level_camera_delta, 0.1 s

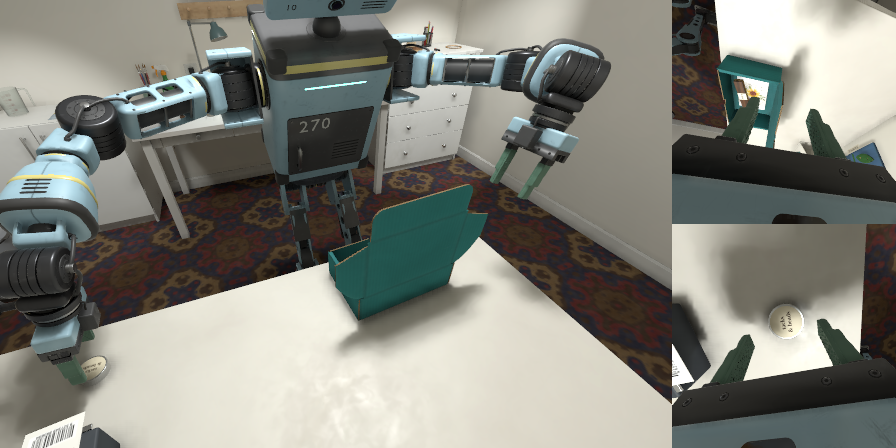R -477 527 298, -16 98 -7, -41 0 91, 80. L 348 335 547, -31 94 -16, 42 -2 -91, 60. Base. Camera 1391, -2 62 79, 100 2 0

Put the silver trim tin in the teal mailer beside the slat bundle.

R498532499500500500502 L500500500 B500500500
